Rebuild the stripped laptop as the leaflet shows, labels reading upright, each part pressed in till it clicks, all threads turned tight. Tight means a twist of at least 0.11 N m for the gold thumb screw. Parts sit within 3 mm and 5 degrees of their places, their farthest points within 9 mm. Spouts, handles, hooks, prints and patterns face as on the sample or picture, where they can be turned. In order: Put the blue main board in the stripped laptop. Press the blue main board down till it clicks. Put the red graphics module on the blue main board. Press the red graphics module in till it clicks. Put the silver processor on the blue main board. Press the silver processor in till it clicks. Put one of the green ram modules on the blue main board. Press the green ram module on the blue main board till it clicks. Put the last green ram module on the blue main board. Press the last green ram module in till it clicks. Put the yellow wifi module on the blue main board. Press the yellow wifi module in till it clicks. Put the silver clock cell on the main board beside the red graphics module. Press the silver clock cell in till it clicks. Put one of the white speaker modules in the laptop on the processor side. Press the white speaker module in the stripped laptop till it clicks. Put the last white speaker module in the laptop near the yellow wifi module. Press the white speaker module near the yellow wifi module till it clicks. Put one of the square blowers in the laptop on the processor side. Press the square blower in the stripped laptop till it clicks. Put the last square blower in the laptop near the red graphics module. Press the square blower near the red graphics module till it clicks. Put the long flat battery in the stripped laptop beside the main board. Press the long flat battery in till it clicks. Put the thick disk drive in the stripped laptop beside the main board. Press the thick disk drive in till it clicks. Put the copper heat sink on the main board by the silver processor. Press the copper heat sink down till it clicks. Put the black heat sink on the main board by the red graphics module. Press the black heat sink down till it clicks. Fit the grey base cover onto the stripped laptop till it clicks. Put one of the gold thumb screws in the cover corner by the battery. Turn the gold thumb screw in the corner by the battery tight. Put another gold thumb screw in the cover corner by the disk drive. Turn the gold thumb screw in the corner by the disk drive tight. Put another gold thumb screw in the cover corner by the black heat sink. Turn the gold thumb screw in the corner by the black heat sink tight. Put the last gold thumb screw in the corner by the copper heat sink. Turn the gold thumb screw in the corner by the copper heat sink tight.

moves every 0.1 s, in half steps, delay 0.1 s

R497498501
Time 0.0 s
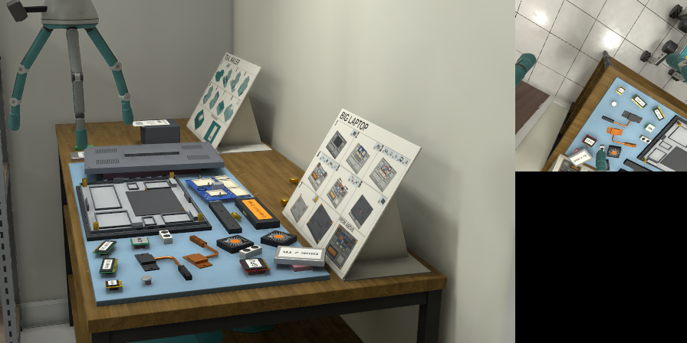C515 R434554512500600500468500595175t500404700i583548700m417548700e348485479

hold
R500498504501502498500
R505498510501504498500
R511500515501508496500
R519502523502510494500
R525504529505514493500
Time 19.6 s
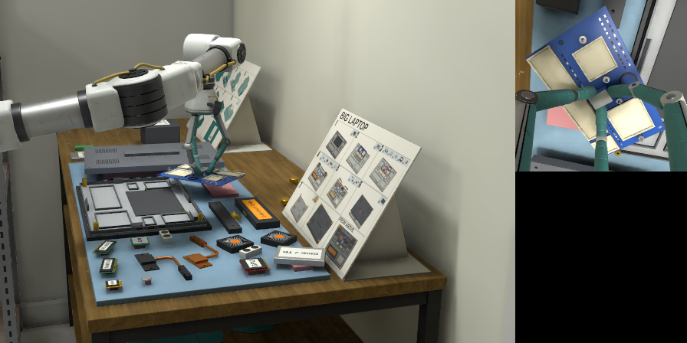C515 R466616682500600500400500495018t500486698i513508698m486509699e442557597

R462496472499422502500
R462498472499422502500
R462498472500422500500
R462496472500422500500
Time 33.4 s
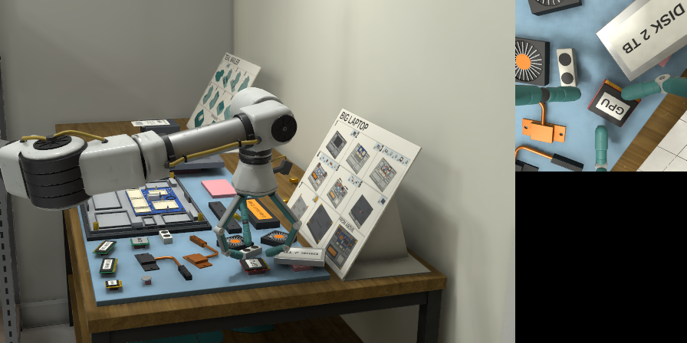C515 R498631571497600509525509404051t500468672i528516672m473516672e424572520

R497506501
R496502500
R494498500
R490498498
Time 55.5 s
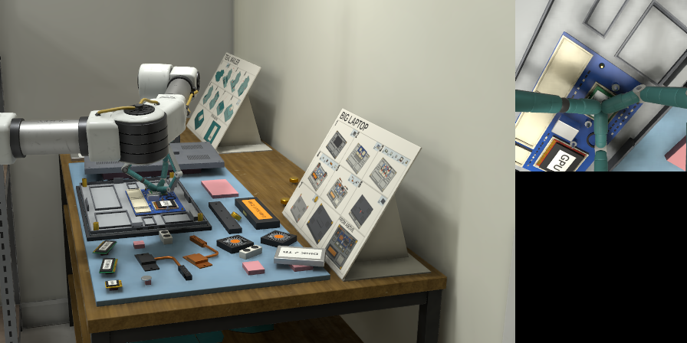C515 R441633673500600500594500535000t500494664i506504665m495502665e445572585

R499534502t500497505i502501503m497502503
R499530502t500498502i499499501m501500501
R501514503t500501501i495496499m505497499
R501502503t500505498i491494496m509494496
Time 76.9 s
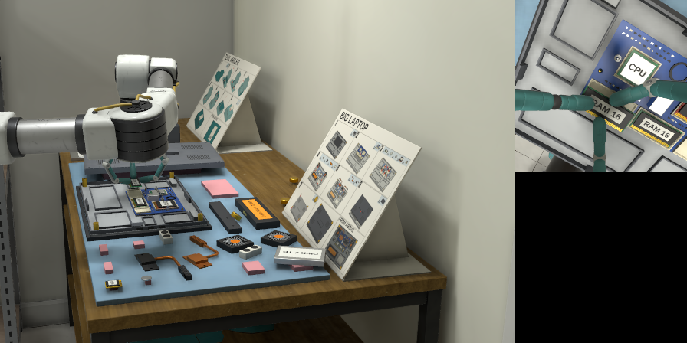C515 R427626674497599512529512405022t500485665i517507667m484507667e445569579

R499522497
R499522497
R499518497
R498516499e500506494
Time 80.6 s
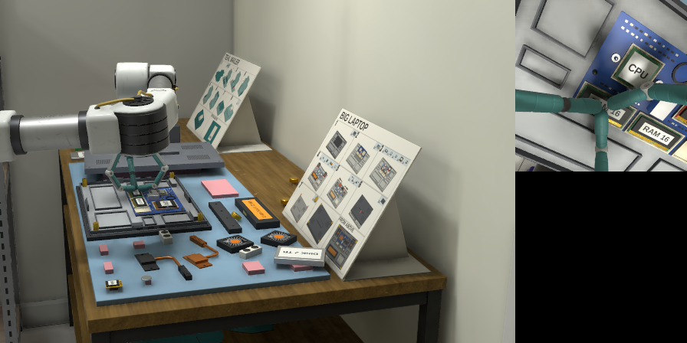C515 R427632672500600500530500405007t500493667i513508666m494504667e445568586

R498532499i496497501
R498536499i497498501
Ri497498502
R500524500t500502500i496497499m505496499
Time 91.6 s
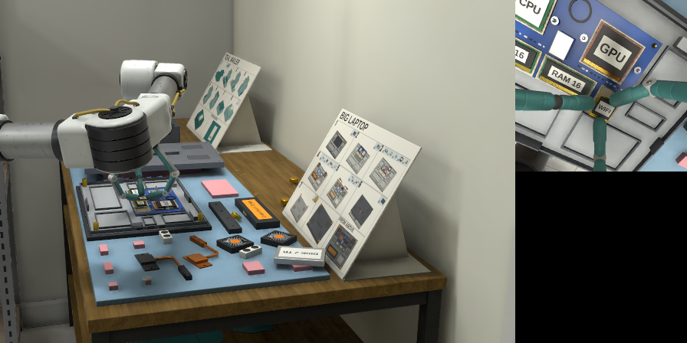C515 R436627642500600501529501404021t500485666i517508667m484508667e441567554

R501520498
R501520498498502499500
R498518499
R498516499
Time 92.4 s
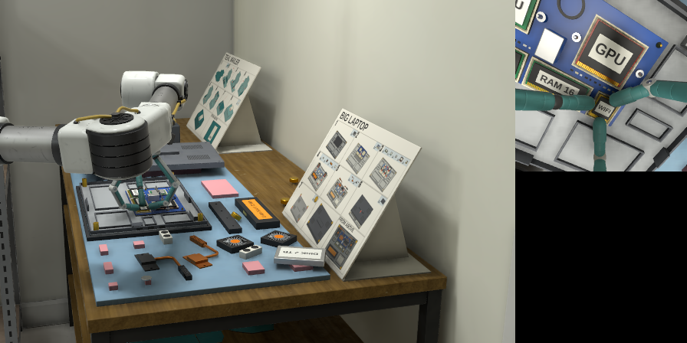C515 R437633641500600500528500404021t500485666i517507667m484507667e441570553

Rt500491501i504504500m496504500
Rt500493501i504504500m495504500
hold
Rt500497501
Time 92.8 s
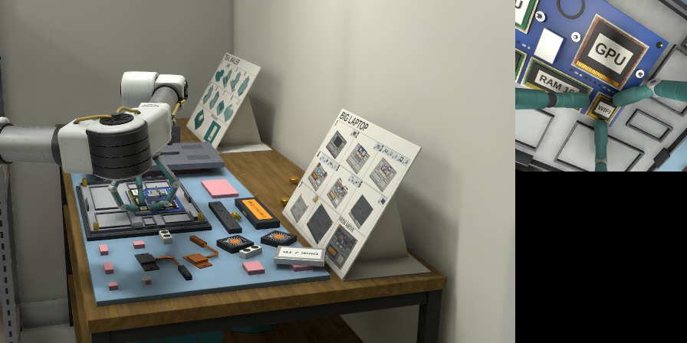C515 R437633641500600500528500404032t500478666i520511667m481511667e441570553

Rt500496501
Rt500496502
hold
R497496503t500500502i498499500m503499500
R497490503t500503501i496498500m504498500
R497482503t500504501m504498500
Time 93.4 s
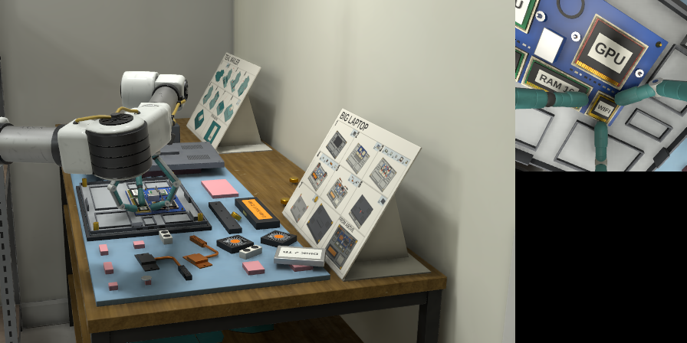C515 R437633641500600500528500404031t500478668i519511667m481511667e441570553

R498482499t500505500i496498500m504497500
R499488497t500505500i496498500m504497500
R498494495t500505500i496498500m504497500
R498498495t500505500i496498500m504498500
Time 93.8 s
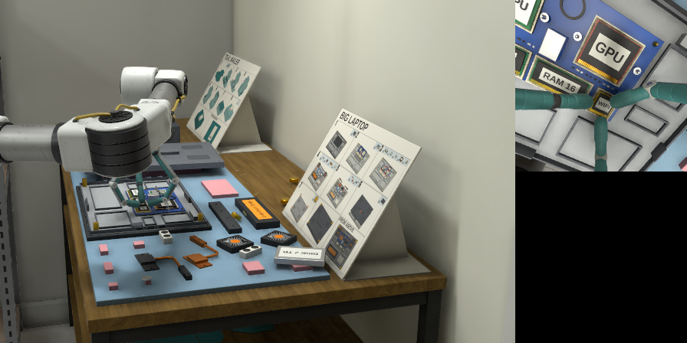C515 R437630641500600500528500404020t500484668i514509667m485508667e441569553

Rt500505500i496497500m504498500
Rt500505500i496497500m504498500
R498502499i496497500m504498500
R498504499t500502499i498499499m503499499
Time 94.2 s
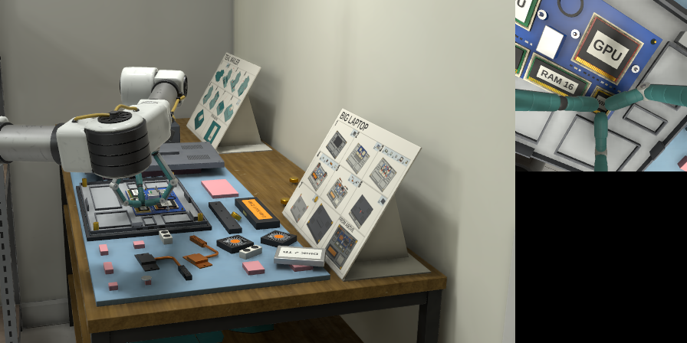C515 R437631640500600500528500404008t500491668i509505667m490505667e441569552

R497506501t500507496i493496496m508496496
R497508501t500500501i499500500m501499500
R497514501t500498502i500500502
R497520501t500497501
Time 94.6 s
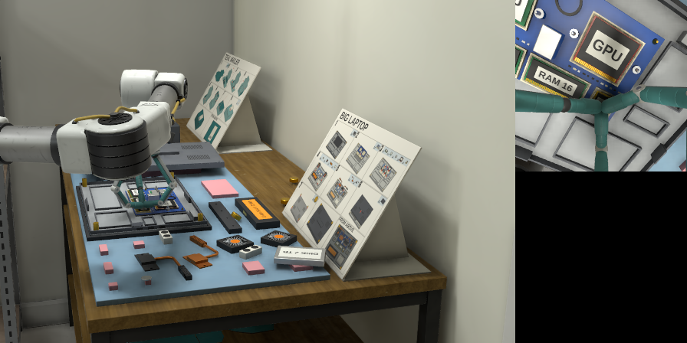C515 R437632640500600500528500404001t500493667i506504666m494504666e441569552

R497526501
R498532499t500498502i501500501m499501501e498512493
R498532499
R498528499t500499502i498498501m502498501
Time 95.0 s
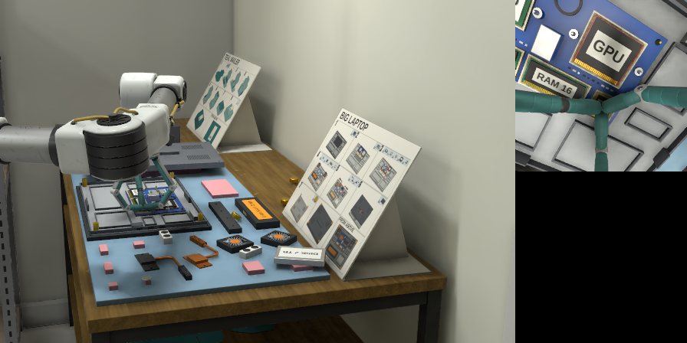C515 R437633640501600500528500404002t500494664i507505665m494504665e440570552

R498514499t500504499i493495497m507495497
R499500497t500509496i487491493m513492493
R499496497t500511494i485491491m515491491
Rt500509496i486492493m514493493
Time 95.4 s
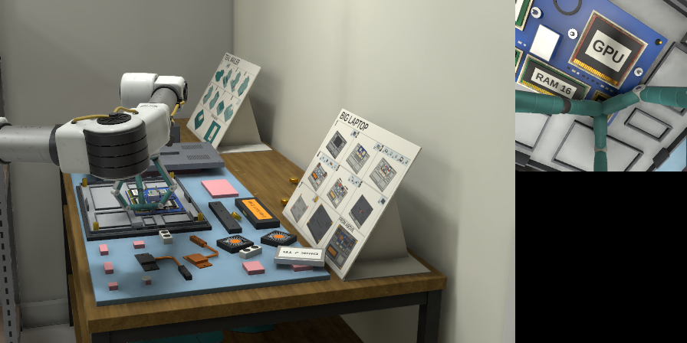C515 R437634640500600500528500404000t500496663i505502664m495502664e440570552

Rt500507497i489494495m511494495
Rt500504499i492496497m508496497
Rt500503499i495497498m505498498
Rt500502500i496498499m504498499
R497490501t500498500i500500499m500500499
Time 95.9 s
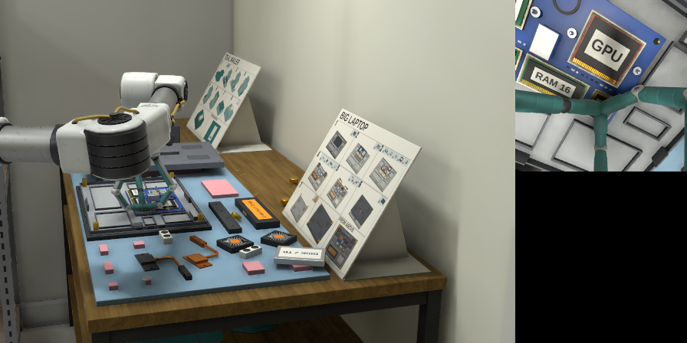C515 R437633640500600500528500404000t500495665i504502665m495502665e440570552

R498478499t500491502i507504501m493504501
R500466483t500486502i512507501m488507502
R505462461500496500500t500488502i511507502m489507502
R511470429500492500500
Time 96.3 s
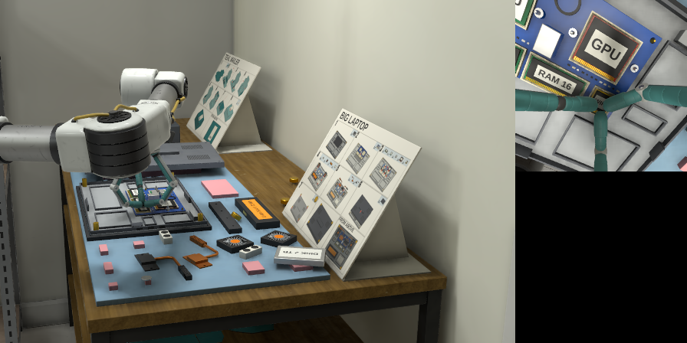C515 R437630639500600500528500404014t500486667i511506667m489506666e440568551

R516480405500488500500
R519492387500486500500
R520496379498484499500e438506383
R520498377498484499500
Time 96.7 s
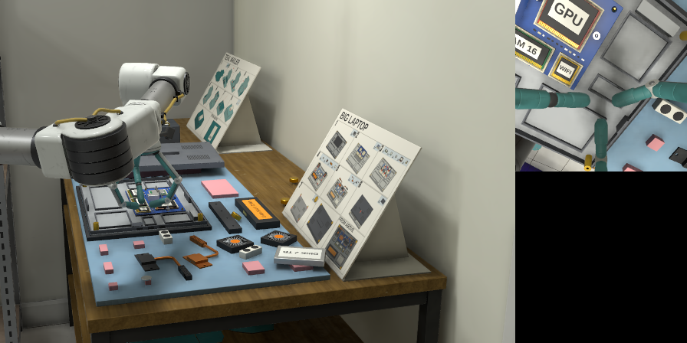C515 R440626623500600500534500406028t500480667i517510668m483510668e434568536

R520498377498482499500
R520498377500482500500
R520498377500484500500
R520498377498484499500
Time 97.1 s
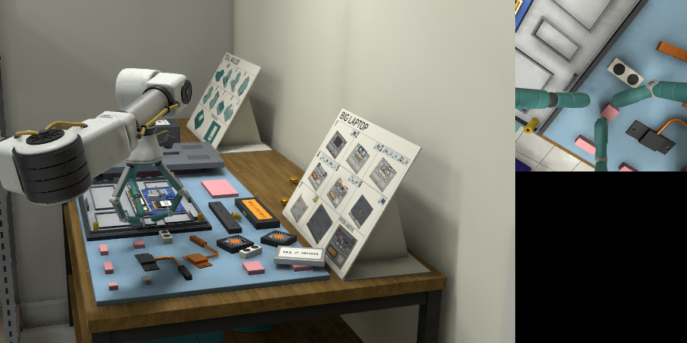C515 R444627600500600500544500410028t500480667i517510668m483510668e420570516

R520498379498484499500
R520498379498484499500
R520496379498484499500
R519496387498484499500
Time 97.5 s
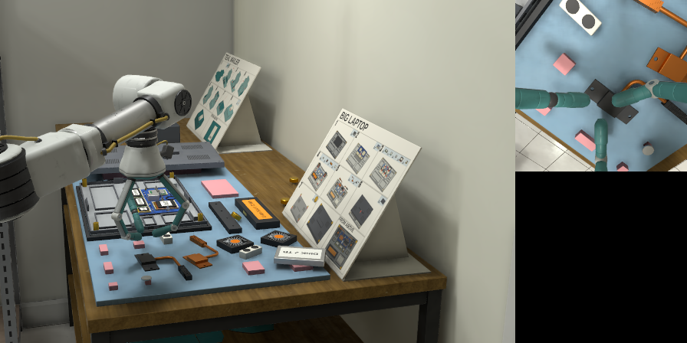C515 R447627578501600501553500415028t500480667i517510668m483510668e404572502

R517498397498484499500
R514498415497488501500
R510498431498492499500
R508496452500496500500
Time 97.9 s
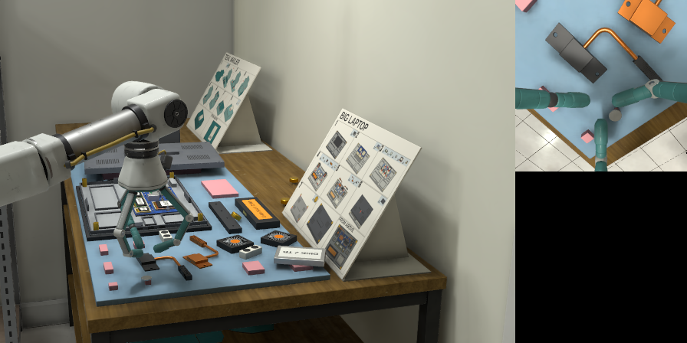C515 R451627558500600500561500421028t500480667i517510668m483510668e391572494

R504496467500498500500
R502496484
hold
hold
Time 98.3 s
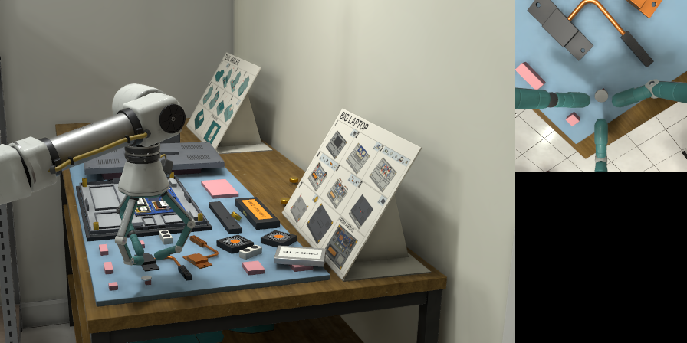C515 R452626551500600500563500422028t500480667i517510668m483510668e387572492

hold
R497510503
R497520503
R495532502
R497536501
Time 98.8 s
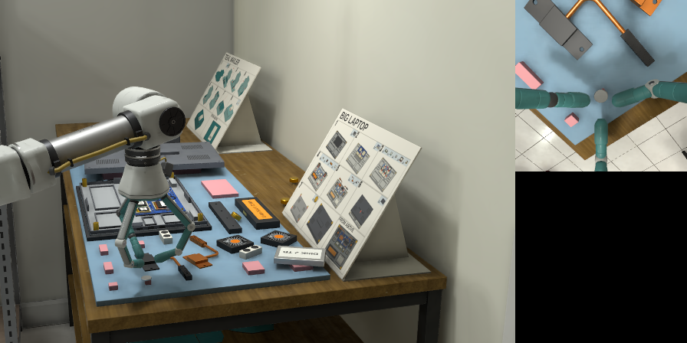C515 R452629551500600500563500422028t500480667i517510668m483510668e387573492

R497534501498500499500
R497526501t500503500i498498500m502499500
R497516501t500505500i496497500m504497500
Rt500505500i496497500
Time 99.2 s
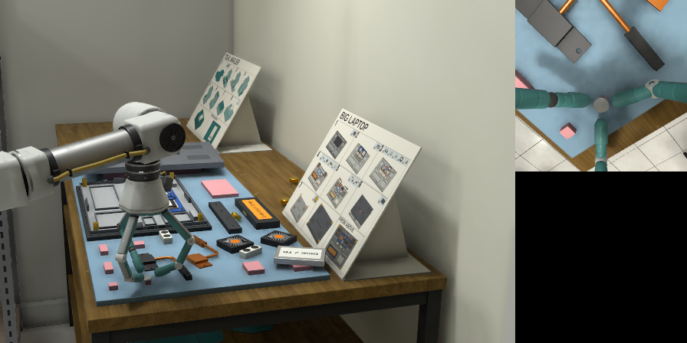C515 R452635551500600499563499422027t500480667i517510668m483510668e386573492

R497502501t500505500i495498500m504498500
Rt500505500i495498500m505498500
Rt500505500i495498500m504498500
Rt500501499i498499499m502499499
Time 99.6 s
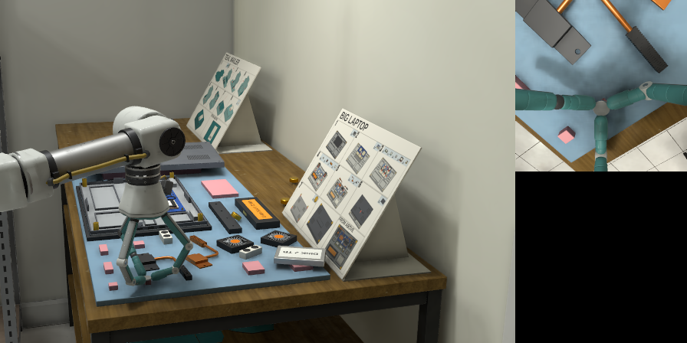C515 R452636551500600499563499422015t500487668i512507668m487507668e386573491

Rt500502497i495497496m505497496
hold
hold
Ri496498499m504498499
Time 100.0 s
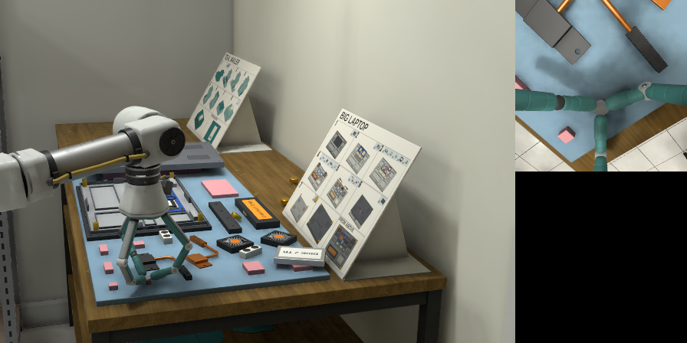C515 R452636551500600499563499422013t500488666i511506667m488506666e386573491

Ri497498499
R497498501t500502500
R497492501
R497484501
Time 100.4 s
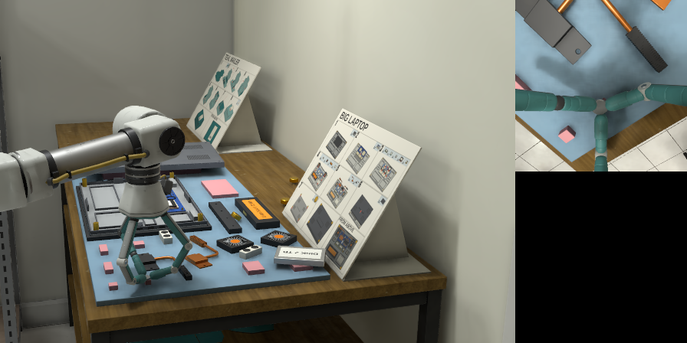C515 R452636551500600499563499422013t500488666i510506667m489507667e386573491

R498470506
R499460514
R497458535500496500500
R497462557500492500500
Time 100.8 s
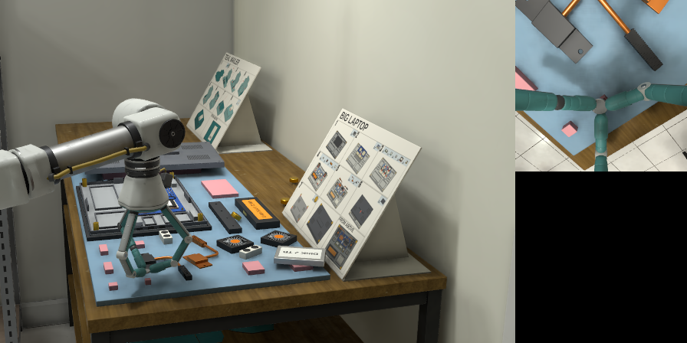C515 R452632551500600499563499422012t500487667i511506667m489506667e387573492

R496474580500484500500e557496529
R494486598500476500500e565492536
R492494613500468500500
R494496620500464500500
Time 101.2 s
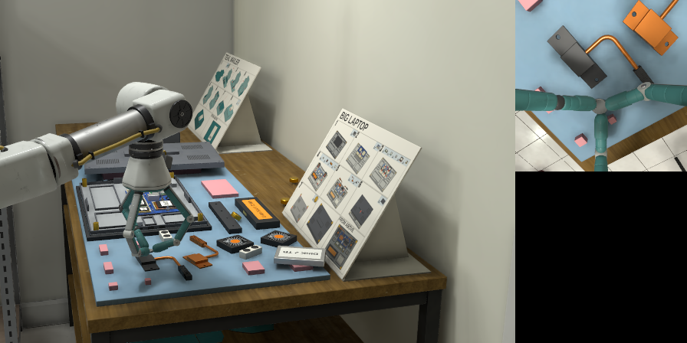C515 R452627564500600499569499428012t500487667i511506667m489506667e397572497

R494498624500460500500
R493498626502458501500
R491496626502458501500e580494576
R493496626503460499500e576490581
